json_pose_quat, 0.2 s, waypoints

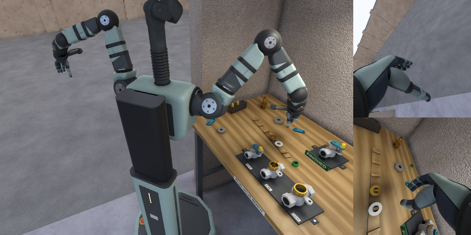R 335 -499 123, 0 0 -100, 100 -10 0, 35, tips 13 16 105, 20 63 105, 5 63 106, -9 34 56. L 73 629 319, 0 3 -100, -31 -95 -3, 81, tips 13 10 103, 18 -89 104, 3 -89 105, -11 -90 102. Base. Camera -662 -470 810, 70 41 -58, 46 -88 -7
{"right": {"position": [0.335, -0.499, 0.123], "rotation": [0.001, 0.740, 0.672, 0.000], "gripper": 0.035, "thumb": [0.013, 0.016, 0.105], "index": [0.020, 0.063, 0.105], "middle": [0.005, 0.063, 0.106], "ring": [-0.009, 0.034, 0.056]}, "left": {"position": [0.073, 0.629, 0.319], "rotation": [0.013, -0.987, 0.157, 0.001], "gripper": 0.081, "thumb": [0.013, 0.010, 0.103], "index": [0.018, -0.089, 0.104], "middle": [0.003, -0.089, 0.105], "ring": [-0.011, -0.090, 0.102]}, "base": [0.000, 0.000, 0.000]}

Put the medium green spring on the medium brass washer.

{"right": {"position": [0.385, -0.502, 0.109], "rotation": [0.005, 0.758, 0.653, -0.002], "gripper": 0.029, "thumb": [0.013, 0.018, 0.105], "index": [0.020, 0.061, 0.105], "middle": [0.005, 0.062, 0.105], "ring": [-0.008, 0.034, 0.055]}, "left": {"position": [0.075, 0.629, 0.319]}}
